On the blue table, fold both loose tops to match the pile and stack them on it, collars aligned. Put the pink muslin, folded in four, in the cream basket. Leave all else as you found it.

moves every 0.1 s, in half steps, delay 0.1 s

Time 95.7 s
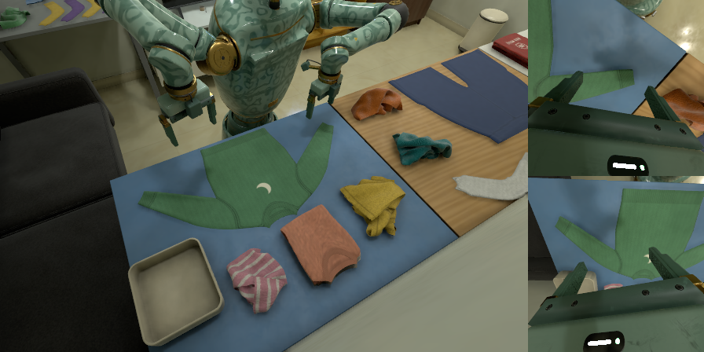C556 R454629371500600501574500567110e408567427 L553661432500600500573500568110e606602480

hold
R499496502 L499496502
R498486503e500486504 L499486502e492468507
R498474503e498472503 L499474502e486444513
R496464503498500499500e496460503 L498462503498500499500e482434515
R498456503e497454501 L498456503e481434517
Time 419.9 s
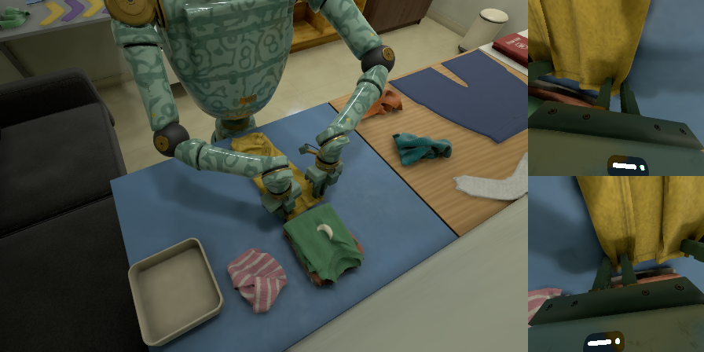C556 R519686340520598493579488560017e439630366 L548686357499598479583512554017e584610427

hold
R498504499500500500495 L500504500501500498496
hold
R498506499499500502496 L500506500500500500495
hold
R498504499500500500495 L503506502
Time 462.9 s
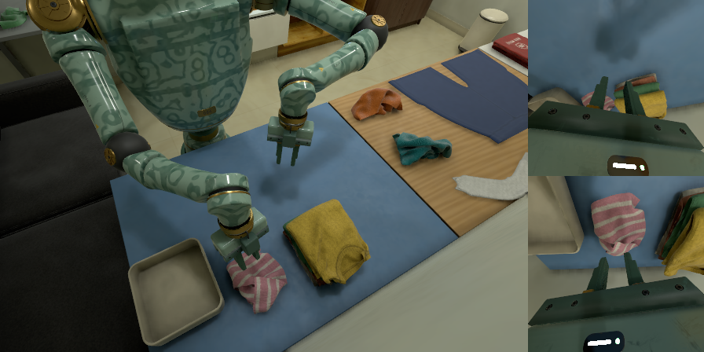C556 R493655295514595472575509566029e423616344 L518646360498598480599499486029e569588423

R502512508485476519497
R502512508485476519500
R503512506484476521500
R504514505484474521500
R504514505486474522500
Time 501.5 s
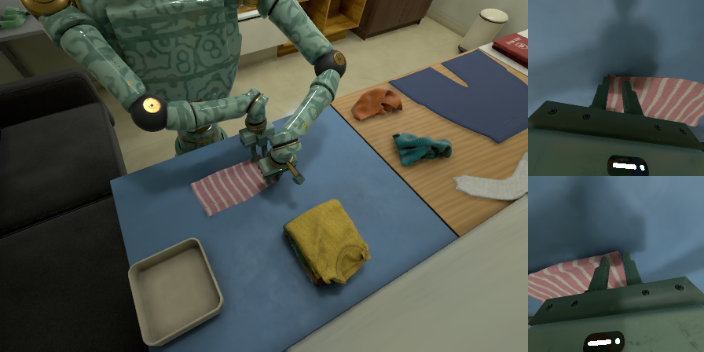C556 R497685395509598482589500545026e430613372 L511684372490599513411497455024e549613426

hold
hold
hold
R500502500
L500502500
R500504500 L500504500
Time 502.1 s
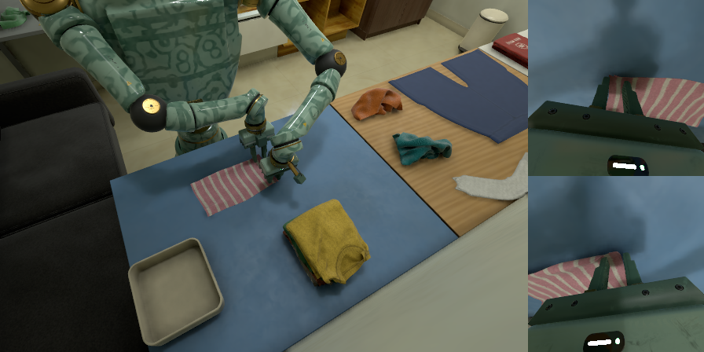C556 R497685394509598482589500545026e429613372 L511685372490599513411497455024e549613426

R500504500 L497506501
R500504500 L497506501
R500504500 L499506502
R500502500500500500494 L499506502500500500494
hold
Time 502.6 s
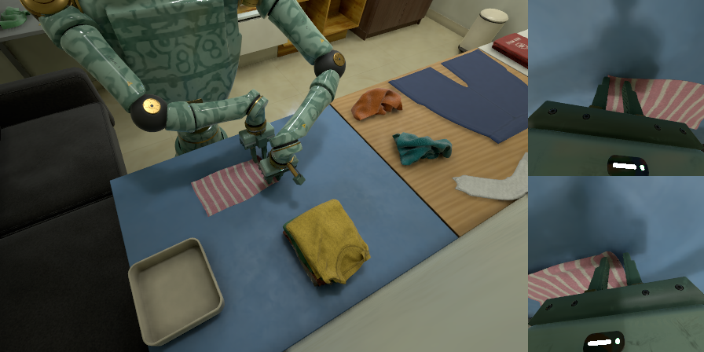C556 R497686394509598482589500545020e430613373 L511686372491599512411497455018e549614426

hold
R500502500 L499504502
R500504500
hold
R500504500500500500497
R500504500500500500490
hold
R500504500500500500509
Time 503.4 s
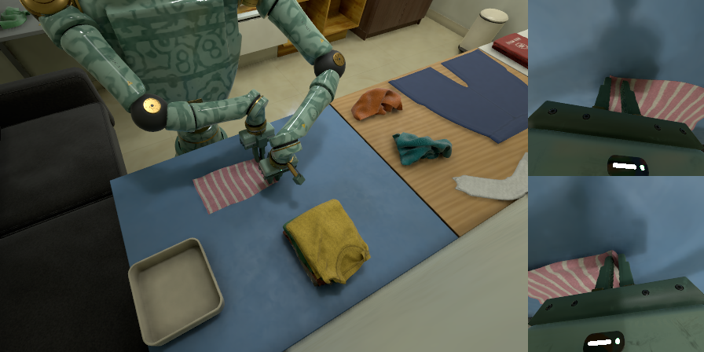C556 R497686394509598482589500545011e430613373 L511686372491599512411497455018e549614426

hold
hold
R498504499500500500495 L499506502499500502495
hold
L499504502
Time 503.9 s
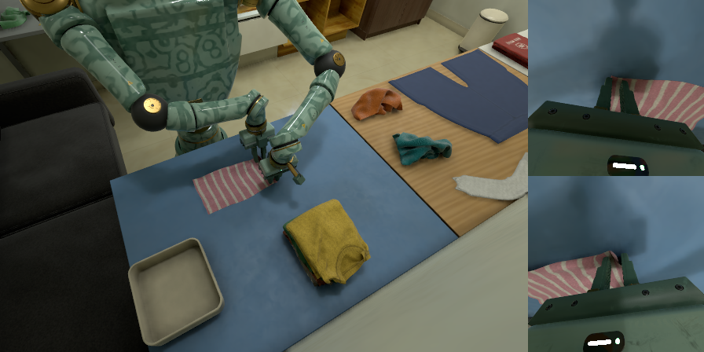C556 R497686394509598482589501545015e430613373 L511686372490599512411497455013e549614427

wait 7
L499506502
hold
L499504502
hold
hold
hold
L499506502
hold
hold
L499504502
hold
hold
hold
L499506502
hold
hold
L499504502
hold
hold
L499506502
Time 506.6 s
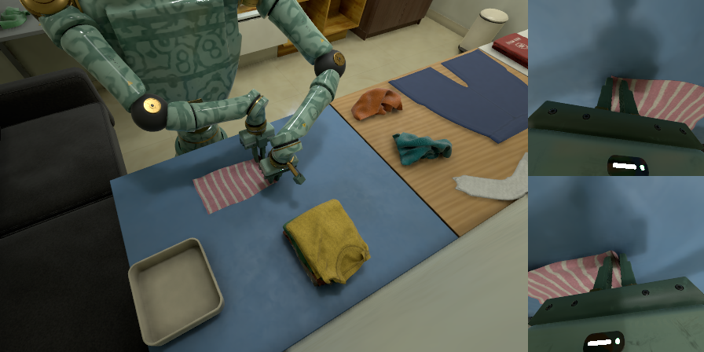C556 R497686394509598482589501545015e430613373 L511686372490599512411497455013e549614427

hold
L499504502
hold
hold
L499506502
hold
hold
L499504502
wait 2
L499506502
hold
L499504502
hold
R500506500
L499506502
R500504500501500498497
R500504500501500498493
L499504502
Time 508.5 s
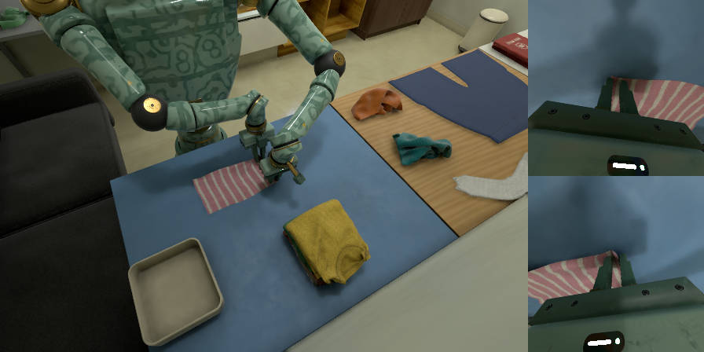C556 R497686394509598482589500545007e430613373 L511686372490599512411497455013e549614427

R498504499500500500508
R499504497500500500503 L499506502502500501496
hold
R498504499500500500497 L499504502
R500504500500500500495
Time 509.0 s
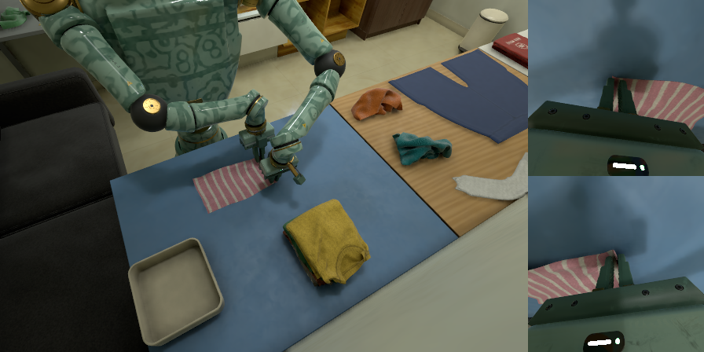C556 R497686394509598482589500546007e429613373 L511686372490599512411497455009e549614427

R500504500500500500503
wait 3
R499506497 L499506502
hold
R498504499500502500497
R498504499500502500495 L499504502
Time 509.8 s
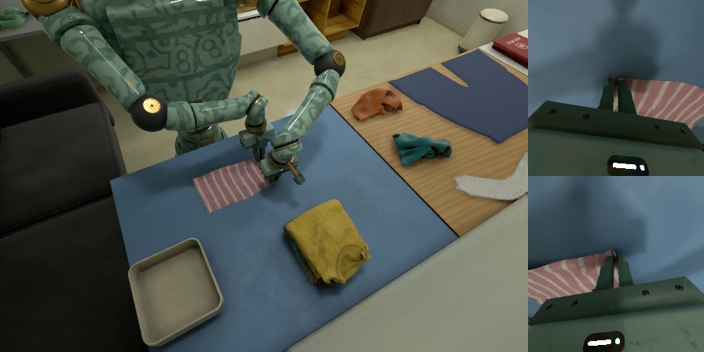C556 R497686394509598482589500546009e430613373 L511686372490599512411497455009e549614427

R498504499500500500506
hold
hold
R499506497500500500497
L497506501
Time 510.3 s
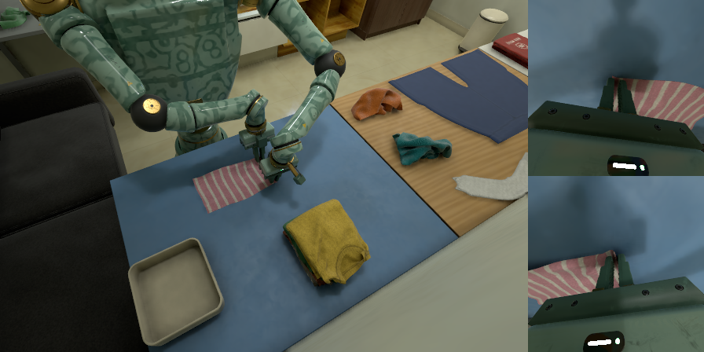C556 R497686394510598482589500545009e429613373 L511686372490599512411497455009e549614427

R498504499500500500506
L499504502
hold
R498504499499500502495 L499506502500500500495
hold
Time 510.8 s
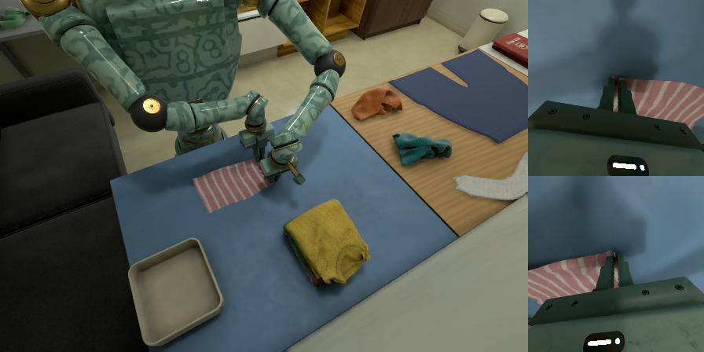C556 R497686394510598482589500546009e430613373 L511686372490599512411497455009e549614427

L499504502
R498506499
hold
R498504499 L499506502
hold
hold
L499504502
R500506500
hold
R498504499
L499506502
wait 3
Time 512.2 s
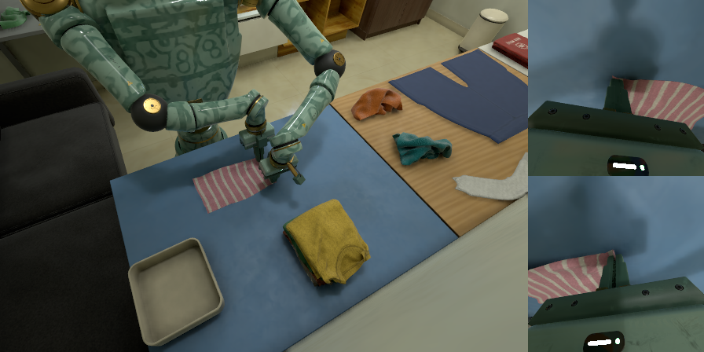C556 R497686394509598482589500546002e430613373 L511686372490599512411497455000e549614427

L499504502
R500506500
hold
R498504499 L499506502
hold
hold
hold
L499504502
hold
R500506500
hold
R498504499 L499506502
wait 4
R500506500 L499504502
hold
hold
R498504499 L499506502
hold
hold
hold
L501504503
hold
R500506500
L499506502
hold
R498504499
hold
L499504502
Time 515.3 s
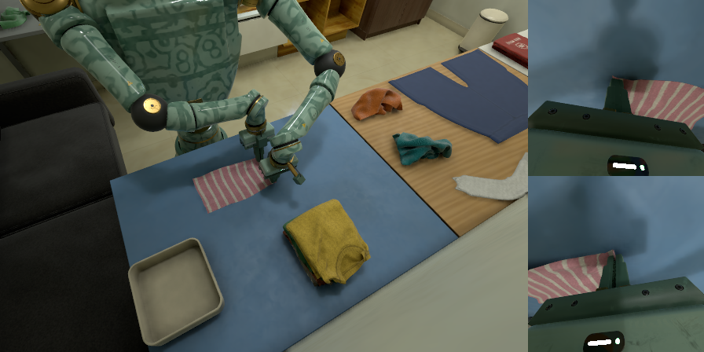C556 R497686394509598482589500546002e430613373 L511686372490599512411497455000e549614427

hold
hold
hold
R500506500 L499506502
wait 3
L500500500
L499500502500498500500
L499498502499498497500
L499494502497498496509
L498494499497500496500
L498496499498500499509
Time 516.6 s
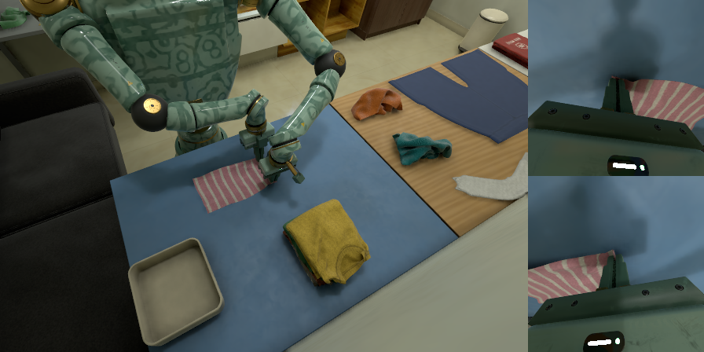C556 R497686394509598482589501546002e430613373 L511685372492599511411498454008e549613427

L495498497
L495500497500500500507
L495500497
L495500497
hold
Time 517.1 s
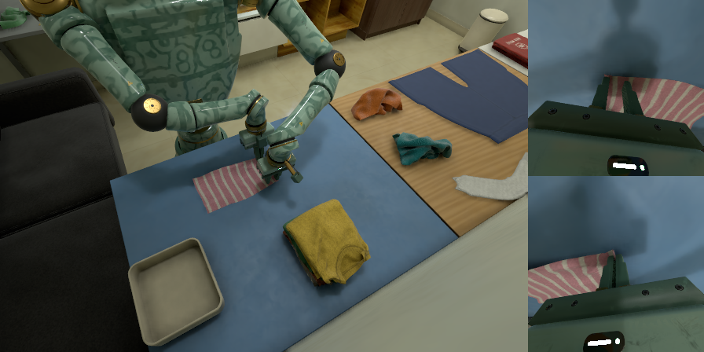C556 R497686394509598482589501546002e430613373 L510685372492599510411498454024e549614426

L498500499
hold
L500500500500500500503
hold
hold
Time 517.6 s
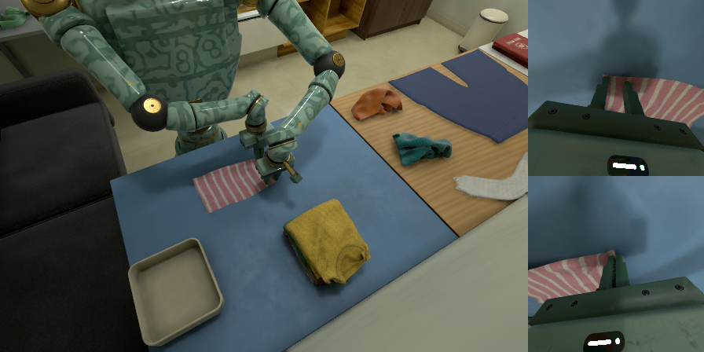C556 R497686394509598482589501546002e430613373 L509685371492599510411498454027e548614426

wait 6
L500502500
L500504500
L500506500
L500508500500500500497
L499508502
L499508502
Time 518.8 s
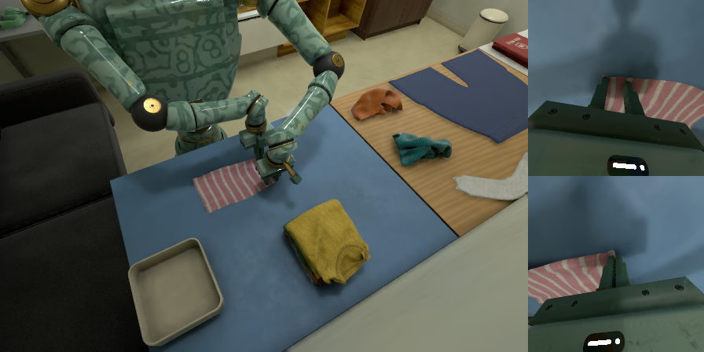C556 R497686394509598481589501546002e430613373 L509686371493599510411498454024e548614426

L499508502500500500497
L499506502
hold
hold
L497506501501500503497
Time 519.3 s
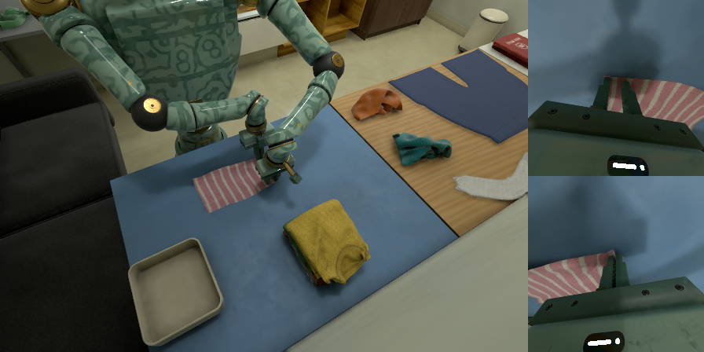C556 R497686394509598481589501546002e430613373 L509686371493599510411499454022e548614426

hold
hold
hold
L499504502500500500496
hold
hold
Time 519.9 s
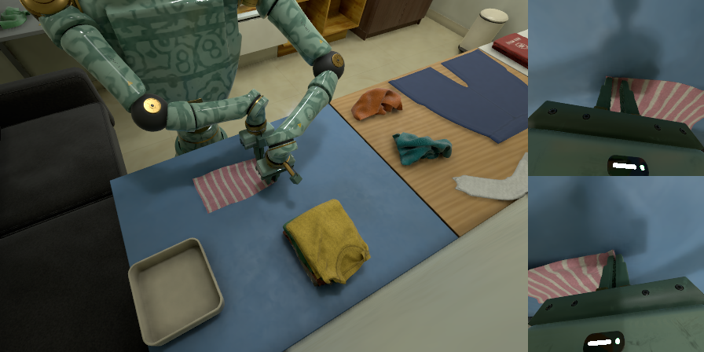C556 R497686394509598482589501546002e430613373 L509686371493599510411499454015e548614426

L497506501
L497506501499500502497
L499506502500500500506
hold
hold
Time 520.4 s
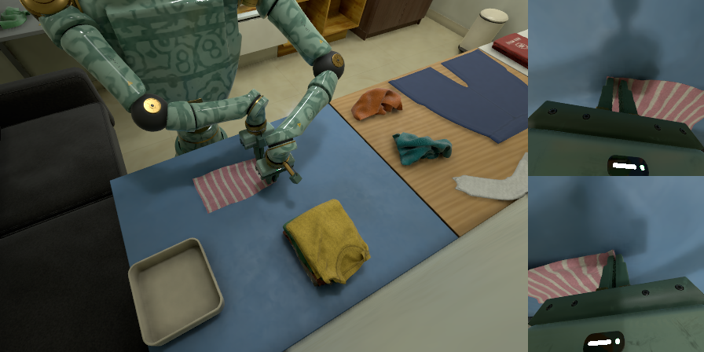C556 R497686394509598481589501546002e430613373 L509686371493599510411499454011e548614426

L499506502501500503497
hold
hold
hold
L499506502500500500495
hold
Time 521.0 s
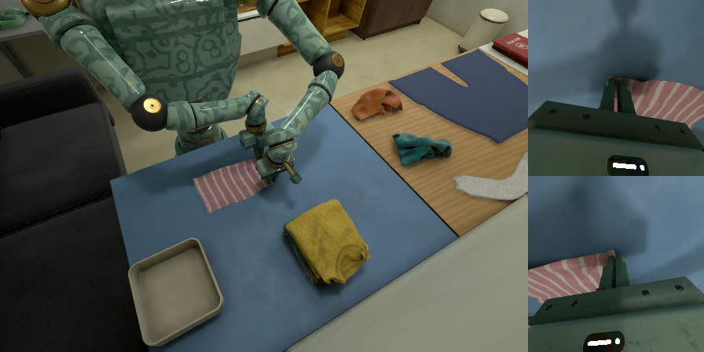C556 R497686394509598481589501546002e430613373 L509686371493599510411498454000e548614426

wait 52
L500500500
hold
L500494500499502502500
L499488502497502501507
L502488501497502501500
L502492501496500503511
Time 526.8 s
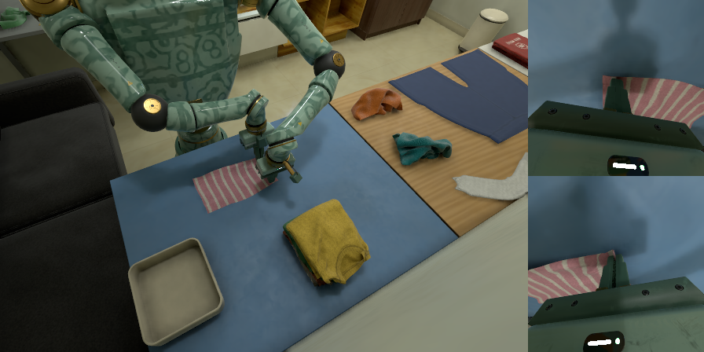C556 R497686394509598482589501546002e430613373 L509685372492599509411497455004e549613427

L502496501495500504500
L502498501494500503510
L503498502494500503500
L504498505494500503507
L505500503495500502500
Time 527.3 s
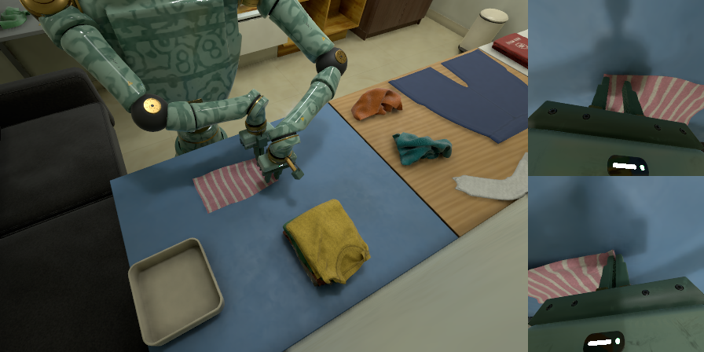C556 R497686394509598482589501546002e430613373 L510684372490599504411492455031e551613430

L503500502496500503500
L503500502496500503500
hold
hold
L500500500500498500503
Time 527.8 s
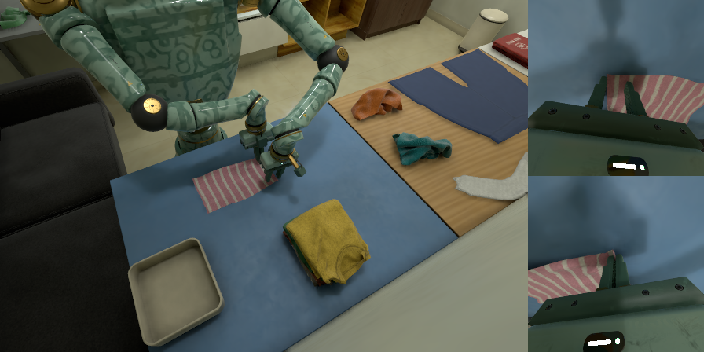C556 R497686394509598482589501546002e430613373 L511684372488599501411490455032e552613432

hold
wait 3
R498504499
R498502499 L499500502
R498498499501502498500 L501502503
R498494499
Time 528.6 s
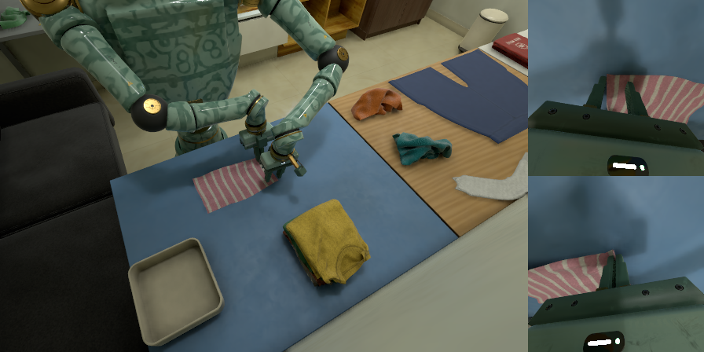C556 R497686394509598482589500545002e429613373 L511684373488599501411490455035e552613433

R500488500 L501502503
R500486500 L500502504
R500486500 L500502504
R498488499 L498502503
R498492499
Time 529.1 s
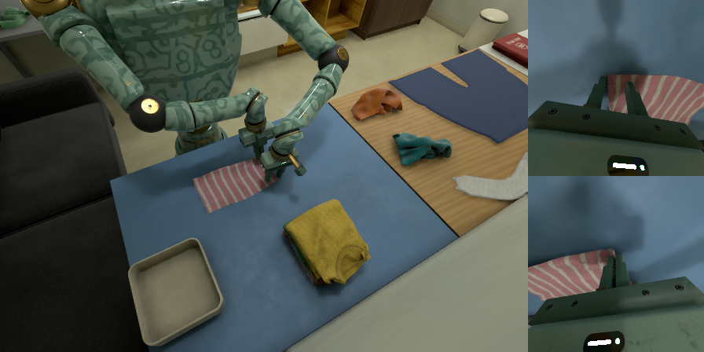C556 R497683394509598482589500545002e429612371 L511685373488599501411490455035e552614433

R499496502 L499500502497500501500
hold
L500500500500500500500
hold
hold
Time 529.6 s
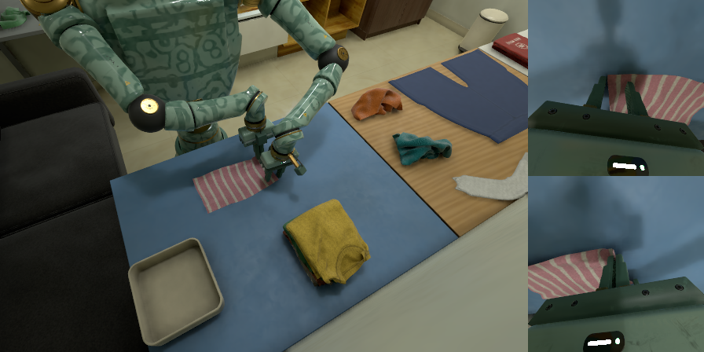C556 R497682394509598482589500545002e429612371 L511685373488599500411489455035e552614434

hold
L499502502
R500498500 L499504502
L499506502
L498506499
L498504499
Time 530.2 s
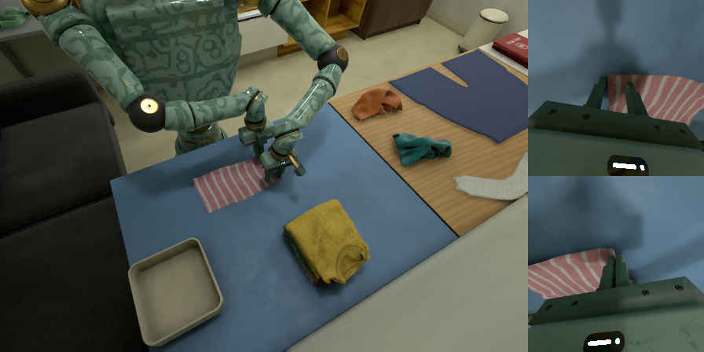C556 R497682394509598482589500545002e429612371 L511686374488599500411489455035e552614434

L500504500500500500492
L497506501
hold
L497504501
L497504501499500502496
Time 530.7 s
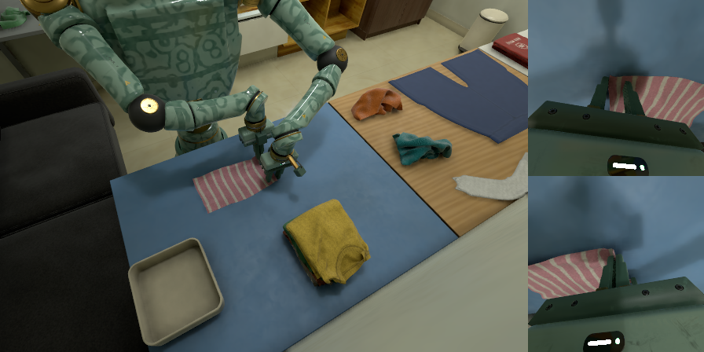C556 R497682394509598482589500545002e429612371 L511686374489599500411490455027e552614434

hold
L496502500500502500494
L496504500
L497504498501500503495
L497502498
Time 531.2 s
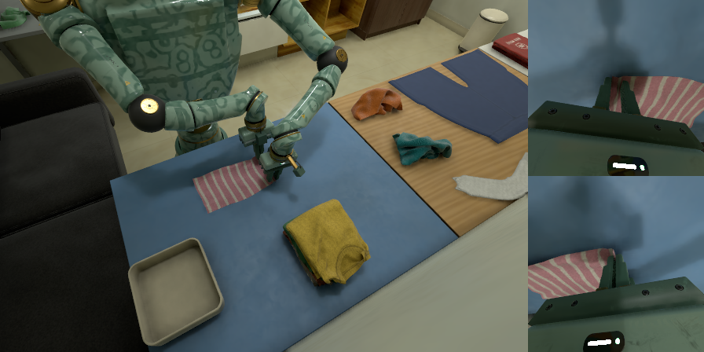C556 R497682394509598482589500545002e429612371 L510686373489599500411490455013e552614433

L497504498500500500496
L495504497
hold
L496502500499500502500
L496502500499500502495
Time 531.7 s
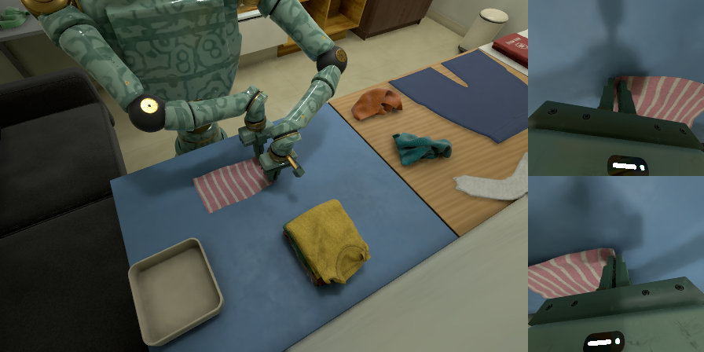C556 R497682394509598482589500545002e429612371 L510686373489599500411490455009e551614433

L494502499
hold
L500506500
hold
L500502500
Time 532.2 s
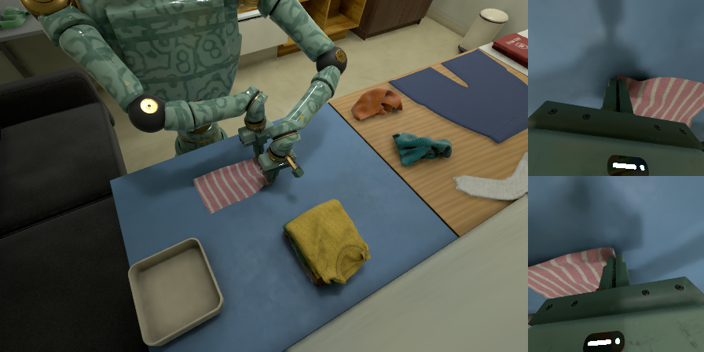C556 R497682394509598482589500545002e429612371 L509686373488599500411489455002e551615433

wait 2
R499498502 L500498500
R498494499 L498492499503500499500
R497488498497500501500 L497480498505500498500
R495484497 L495468497508500498500
R491480495 L491462495510500499500
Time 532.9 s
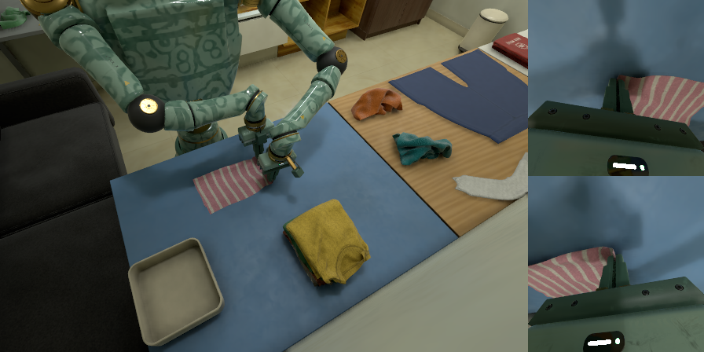C556 R497681394509598481589500545002e429611370 L509684372489599502411491455002e551613430

R488476493499502502500 L488460493510500499500
R484472491 L486460492506500497500
R483468493501500498500 L483460490505502496500
R478466490502498497500 L479462488505502496500
R473464487502498497500 L476464489
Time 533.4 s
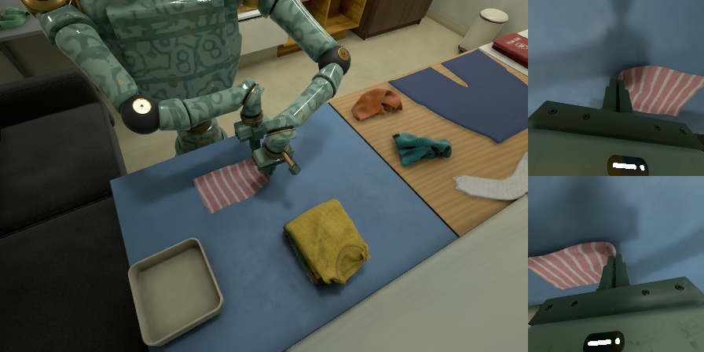C556 R493673392510598481590500545002e426607364 L505673370491599509411496455002e550608423

R470464488 L473466487502500497500
R469468485502500497500 L473470487503500495500
R468474484502500497500 L468472487503500495500
R466478483502500497500 L468478484503500495500
R465480485502498497500 L466480483503502495500
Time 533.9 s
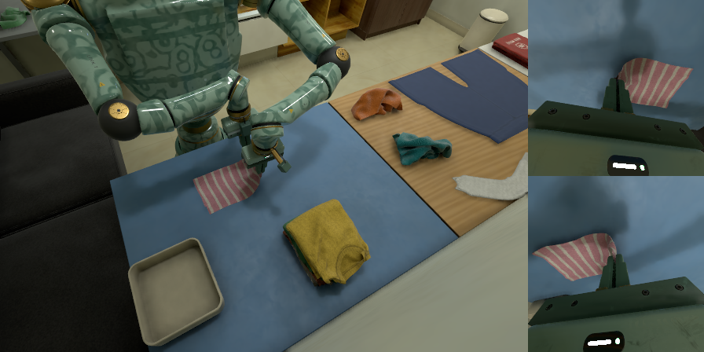C556 R485665387513598483589496545002e417604355 L498665367495599511411500455002e546604414

R464482482503498495500 L463482484503502495500
R462486481503498495500 L461484483501500494500
R461490480503500495500 L460488482503500495500
R461494480503500495500 L461494480503502495500
R461498480503498495500 L461498480503502495500
